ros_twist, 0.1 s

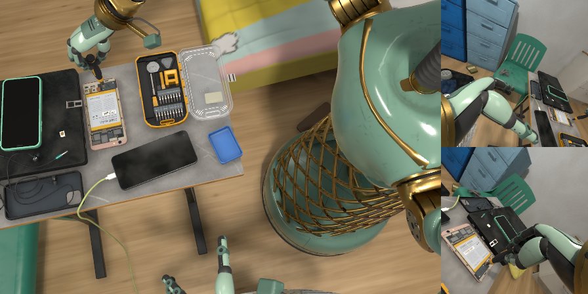R 540 -239 122, 14 0 -99, 98 13 14, 4, tips 12 31 104, 20 49 105, 6 48 105. L 425 164 212, 19 -87 -45, -88 -35 32, 81, tips 13 10 103, 18 -89 104, 3 -89 105. Camera 398 200 853, -7 -29 -95, -97 22 0

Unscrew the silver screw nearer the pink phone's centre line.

right_twist: {linear: {x: 0.003, y: 0.007, z: 0.008}, angular: {x: 0.04, y: 0.00, z: -1.58}}
right_gripper: {position: 0.000}
right_thumb: {thumb_x: 0.000, thumb_y: 0.000, thumb_z: 0.000}
right_index: {index_x: 0.000, index_y: 0.000, index_z: 0.000}
right_middle: {middle_x: 0.000, middle_y: 0.000, middle_z: 0.000}
left_twist: {linear: {x: 0.000, y: 0.006, z: -0.001}, angular: {x: 0.00, y: 0.00, z: 0.00}}
left_gripper: {position: 0.081}
left_thumb: {thumb_x: 0.000, thumb_y: 0.000, thumb_z: 0.000}
left_index: {index_x: 0.000, index_y: 0.000, index_z: 0.000}
left_middle: {middle_x: 0.000, middle_y: 0.000, middle_z: 0.000}
